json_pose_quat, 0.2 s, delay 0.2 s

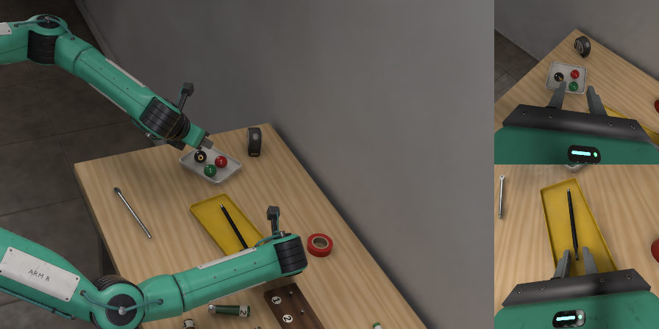R 755 -291 23, 6 70 -71, 100 -9 0, 24. L 756 -1 152, 65 28 -70, 40 -92 0, 41. Camera 90 -1257 1265, 42 65 -64, 87 -48 8
{"right": {"position": [0.755, -0.291, 0.023], "rotation": [0.258, -0.683, -0.623, -0.281], "gripper": 0.024}, "left": {"position": [0.756, -0.001, 0.152], "rotation": [0.078, -0.903, -0.191, -0.377], "gripper": 0.041}}

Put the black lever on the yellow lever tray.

{"right": {"position": [0.754, -0.297, 0.064]}}
